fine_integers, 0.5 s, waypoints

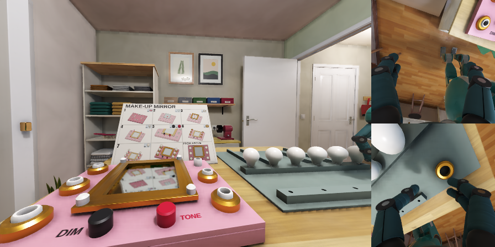R 301 -639 77, 0 0 -100, -76 -65 0, 54, tips 0 -36 145, 12 35 147, -12 35 147. L 320 301 218, 0 0 -100, 0 -100 0, 126, tips 0 75 145, 12 -74 147, -12 -74 147. Base. Head -20 2. Camera 185 -31 175, 94 -34 -3, -34 -94 0
30149,-63937,7652,-28475,13178,32,5431,0,-3627,14528,1151,3523,14664,-1152,3505,14651,32011,30096,21789,31407,2,8,12610,0,7515,14544,1151,-7409,14653,-1152,-7409,14653,0,0,0,-3464,284

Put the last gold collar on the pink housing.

29081,-67242,4864,-28521,13175,7,5495,0,-3601,14531,1151,3502,14670,-1151,3569,14655,32020,30090,21789,31413,2,3,12610,0,7515,14544,1152,-7410,14652,-1151,-7410,14652,-6,-11,-2,-3459,287
